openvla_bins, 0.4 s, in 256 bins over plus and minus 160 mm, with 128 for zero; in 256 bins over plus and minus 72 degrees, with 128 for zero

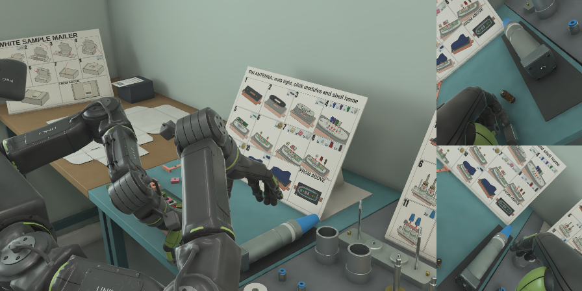R 45 119 950, 6 91 41, 68 -33 65, 96, tips 15 -12 123, 21 106 124, 4 106 125, -13 107 122, -28 104 102. L -62 239 1073, 6 92 39, -76 29 -58, 10, tips 17 -28 107, 18 -62 108, 6 -43 74, -10 -40 66, -22 -39 60. Base. Camera 641, -6 -92 -40

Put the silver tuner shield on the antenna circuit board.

128 128 128 128 128 128 255 128 128 128 128 128 128 128 128 128 128 128 128 128 128 128 128 126 127 128 128 128 0 128 125 126 129 132 126 128 128 124 128 128 124 129 128 125 128 128 128
